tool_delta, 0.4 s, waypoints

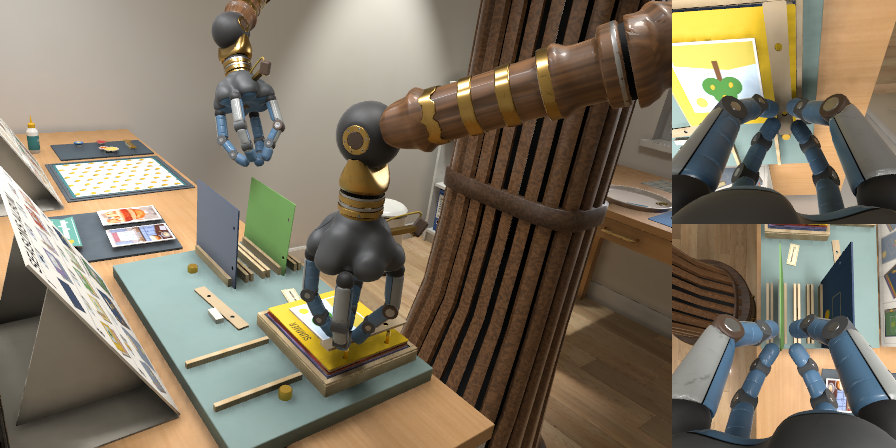R -141 304 1063, 28 82 -50, -93 35 5, 25, tips 0 -22 179, 22 0 179, 0 23 179, -22 0 179. L 55 423 633, 0 100 0, 97 0 -22, 17, tips 0 18 179, 19 -4 179, 2 -18 179, -24 2 177. Base. Camera 531, 4 38 92, 100 -10 0

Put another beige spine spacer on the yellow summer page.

R500500500500500500501t500500500i501500500m500500500r500500500 L496505507500500503485t500495497i494503497m498505497r503498499 B500500500
